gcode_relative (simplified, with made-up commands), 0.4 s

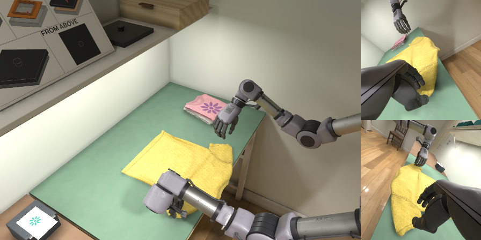R 599 -204 98, 2 7 -100, 31 95 7, 33, tips 15 23 124, 23 71 125, 5 71 125, -13 72 121, -33 72 109. L 601 217 27, 0 -1 -100, -18 98 -1, 24, tips 15 -28 124, 22 -66 125, 5 -66 125, -12 -65 121, -32 -65 109. Base. Camera 262 749 938, 41 -67 -61, -85 -53 1

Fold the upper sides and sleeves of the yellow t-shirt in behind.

T1 G91 G1 X0.0 Y0.0 Z0.0 A0.0 B0.0 C0.0 S33.3
T2 G91 G1 X0.0 Y-0.1 Z-1.0 A0.0 B0.0 C0.0 S36.6
T2 M100 (thumb) 0.0 1.8 0.0
T2 M100 (index) 0.3 -1.7 0.0
T2 M100 (middle) 0.0 -2.2 0.0
T2 M100 (ring) -0.4 -5.0 0.2
T2 M100 (little) -0.5 -4.1 0.1
